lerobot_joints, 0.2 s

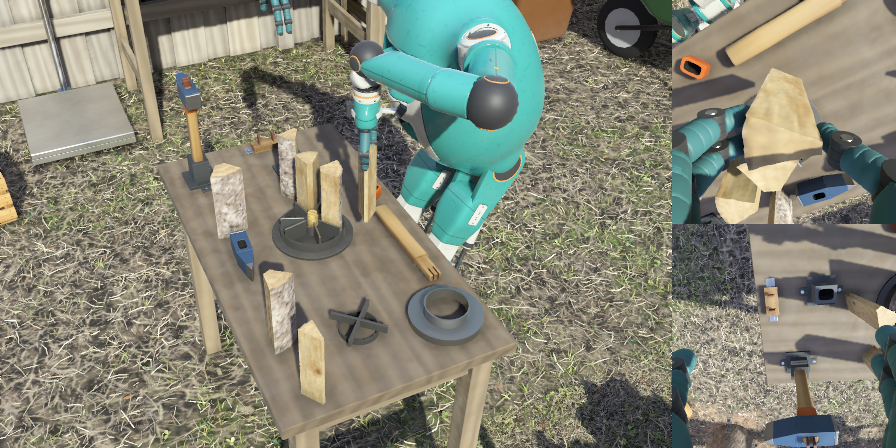R joints 107 75 -46 116 116 -112 -16, 386 -209 1112, 0 1 -100, 0 100 1, 126, tips 0 -75 146, 12 74 147, -12 74 147. L joints 103 87 -71 138 -77 85 134, 339 224 956, -1 0 -100, 50 86 -1, 42, tips 0 30 145, 12 -30 147, -12 -29 147. Torso joints 432. Base. Camera 944 1445 1879, -31 -71 -63, -91 40 -1
{"right_j1.pos": 107.1, "right_j2.pos": 75.0, "right_j3.pos": -46.3, "right_j4.pos": 116.1, "right_j5.pos": 116.4, "right_j6.pos": -111.8, "right_j7.pos": -16.4, "right_grip.pos": 100, "right_thumb_x.pos": 0.0, "right_thumb_y.pos": -74.9, "right_thumb_z.pos": 145.6, "right_index_x.pos": 11.5, "right_index_y.pos": 73.6, "right_index_z.pos": 146.7, "right_middle_x.pos": -11.5, "right_middle_y.pos": 73.6, "right_middle_z.pos": 146.7, "left_j1.pos": 102.8, "left_j2.pos": 86.7, "left_j3.pos": -71.2, "left_j4.pos": 137.8, "left_j5.pos": -76.7, "left_j6.pos": 84.8, "left_j7.pos": 134.4, "left_grip.pos": 33, "left_thumb_x.pos": 0.0, "left_thumb_y.pos": 29.7, "left_thumb_z.pos": 144.8, "left_index_x.pos": 11.5, "left_index_y.pos": -29.8, "left_index_z.pos": 146.6, "left_middle_x.pos": -11.5, "left_middle_y.pos": -29.4, "left_middle_z.pos": 146.8, "t1.pos": 431.8, "forward.pos": 0.0, "left.pos": 0.0, "turn_left.pos": 0.0}

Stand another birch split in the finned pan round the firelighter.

{"right_j1.pos": 107.1, "right_j2.pos": 75.1, "right_j3.pos": -46.3, "right_j4.pos": 116.2, "right_j5.pos": 116.4, "right_j6.pos": -111.7, "right_j7.pos": -16.5, "right_grip.pos": 100, "right_thumb_x.pos": 0.0, "right_thumb_y.pos": -74.9, "right_thumb_z.pos": 145.6, "right_index_x.pos": 11.5, "right_index_y.pos": 73.6, "right_index_z.pos": 146.8, "right_middle_x.pos": -11.5, "right_middle_y.pos": 73.6, "right_middle_z.pos": 146.8, "left_j1.pos": 105.7, "left_j2.pos": 73.9, "left_j3.pos": -70.2, "left_j4.pos": 138.9, "left_j5.pos": -76.8, "left_j6.pos": 86.0, "left_j7.pos": 137.2, "left_grip.pos": 22, "left_thumb_x.pos": 0.0, "left_thumb_y.pos": -6.4, "left_thumb_z.pos": 129.2, "left_index_x.pos": 11.5, "left_index_y.pos": -0.8, "left_index_z.pos": 136.7, "left_middle_x.pos": -11.5, "left_middle_y.pos": -0.3, "left_middle_z.pos": 136.8, "t1.pos": 432.0, "forward.pos": 0.0, "left.pos": 0.0, "turn_left.pos": 0.0}
